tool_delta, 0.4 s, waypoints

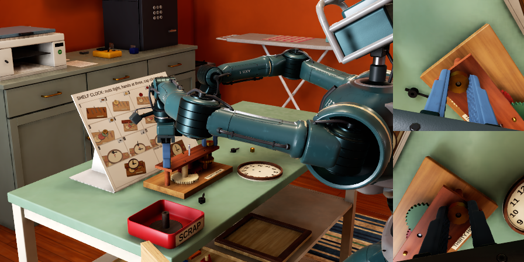R 38 513 1508, 0 100 0, 98 0 21, 24. L -85 512 1338, 0 100 0, -5 0 100, 23. Base. Camera 604, 0 30 95, 100 0 0

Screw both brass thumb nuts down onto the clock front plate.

R500501501499500601476 L500500500500500601477 B500500500
